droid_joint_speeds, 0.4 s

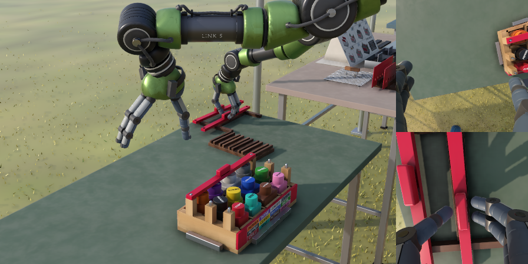R joints 56 28 41 -2 -30 171, 394 -722 818, -12 -8 -99, -67 74 2, 25, tips 0 -21 146, 12 21 146, -12 21 147. L joints -8 60 30 20 -115 32, 736 88 1092, 17 -2 -99, -92 -36 -15, 126, tips 0 75 145, 12 -74 147, -12 -74 147. Torso joints 769. Base. Camera 829 1111 1529, -16 -91 -39, -98 18 -1

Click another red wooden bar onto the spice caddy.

[0.00, 0.00, 0.00, 0.00, 0.00, 0.00, 0.89, 0.000, 0.012, 0.000, 0.000, -0.015, -0.001, 0.000, -0.011, 0.000, 0.00, 0.00, 0.00, 0.00, 0.00, 0.00, 0.00, 0.000, 0.000, 0.000, 0.000, 0.000, 0.000, 0.000, 0.000, 0.000, 0.000, 0.000, 0.000, 0.000]
